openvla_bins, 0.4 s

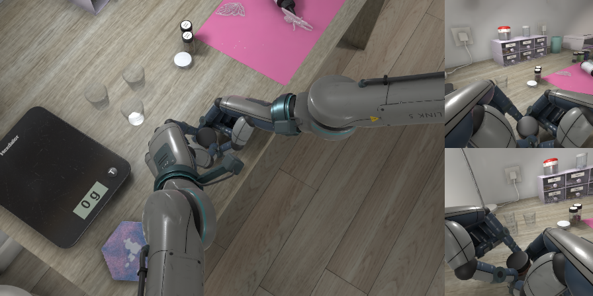R -25 -2 795, -59 68 43, -61 -73 31, 2, tips 14 36 121, 14 73 123, 7 33 70, -8 28 64, -17 31 56. L -36 -14 774, 40 -9 91, 66 72 -22, 10, tips 21 -23 122, 15 -64 122, 7 -32 72, -8 -29 66, -17 -30 57. Camera 745, -2 -40 -92

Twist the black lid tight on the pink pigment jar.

128 128 128 128 128 128 0 126 121 133 127 134 131 128 128 127 128 128 128 128 128 128 130 128 128 125 124 111 0 126 132 130 127 124 130 128 127 127 128 127 126 128 128 128
